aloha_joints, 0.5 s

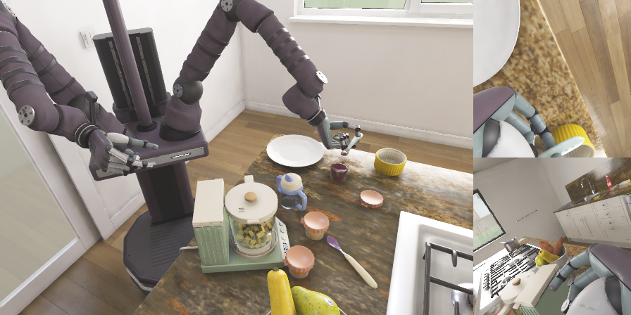R joints -21 9 -12 123 111 27 -72, 531 40 225, 14 90 -41, 99 -11 9, 47, tips 15 -2 140, 15 85 141, 7 35 80, -9 32 70, -22 32 63. L joints 35 14 -6 105 88 -17 93, 490 678 86, 56 82 -11, 2 11 99, 0, tips 18 -32 121, 17 -49 124, 7 -37 65, -10 -37 57, -23 -35 52. Torso joints 524. Camera 1159 102 627, -79 19 -59, 28 96 -7
[0.605, 0.247, -0.110, 1.825, 1.536, -0.302, 1.624, 0.00, 0.018, -0.032, 0.121, 0.017, -0.049, 0.124, 0.007, -0.037, 0.065, -0.010, -0.037, 0.057, -0.023, -0.035, 0.052, -0.360, 0.151, -0.217, 2.148, 1.942, 0.472, -1.263, 0.41, 0.015, -0.002, 0.140, 0.015, 0.085, 0.141, 0.007, 0.035, 0.080, -0.009, 0.032, 0.070, -0.022, 0.032, 0.063, 0.524]

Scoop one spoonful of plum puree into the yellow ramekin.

[0.718, 0.314, -0.112, 1.670, 1.766, -0.211, 1.348, 0.00, 0.019, -0.038, 0.119, 0.018, -0.043, 0.120, 0.007, -0.037, 0.065, -0.010, -0.036, 0.058, -0.023, -0.035, 0.052, -0.360, 0.151, -0.217, 2.148, 1.942, 0.472, -1.262, 0.41, 0.015, -0.002, 0.140, 0.015, 0.086, 0.141, 0.007, 0.035, 0.080, -0.009, 0.032, 0.071, -0.022, 0.032, 0.062, 0.524]
